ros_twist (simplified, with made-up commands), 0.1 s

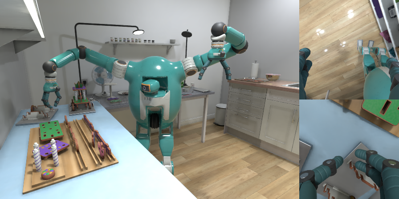R 216 -637 109, -2 -8 -100, 88 -47 2, 19, tips 0 -19 145, 12 18 147, -12 18 147. L 316 314 299, 0 0 -100, 0 -100 0, 126, tips 0 75 145, 12 -74 147, -12 -74 147. Base. Camera 1250 3 414, -97 -3 -25, -3 100 0

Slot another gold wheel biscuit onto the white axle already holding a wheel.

right_twist: {linear: {x: 0.091, y: 0.150, z: 0.007}, angular: {x: 0.03, y: -0.04, z: -0.68}}
right_gripper: {position: 0.019}
right_thumb: {thumb_x: 0.000, thumb_y: 0.000, thumb_z: 0.000}
right_index: {index_x: 0.000, index_y: 0.012, index_z: -0.004}
right_middle: {middle_x: 0.000, middle_y: 0.000, middle_z: 0.000}
left_twist: {linear: {x: 0.000, y: 0.000, z: 0.000}, angular: {x: 0.00, y: 0.00, z: 0.00}}
left_gripper: {position: 0.126}
left_thumb: {thumb_x: 0.000, thumb_y: 0.000, thumb_z: 0.000}
left_index: {index_x: 0.000, index_y: 0.000, index_z: 0.000}
left_middle: {middle_x: 0.000, middle_y: 0.000, middle_z: 0.000}
cmd_vel: {linear: {x: 0.000, y: 0.000}, angular: {z: 0.00}}
